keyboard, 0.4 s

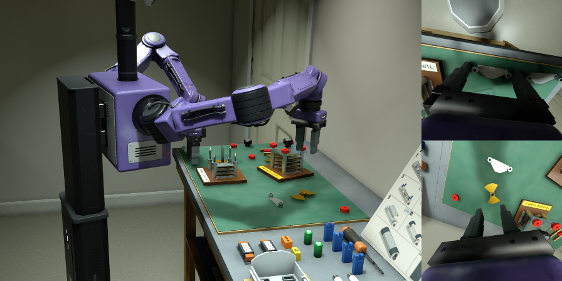R 304 497 1511, 0 100 0, -77 0 64, 38. L -57 644 1827, -1 100 0, -19 0 98, 94. Base. Camera 673, 0 30 95, 100 -2 0

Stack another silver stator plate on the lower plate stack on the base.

L> a1 x21
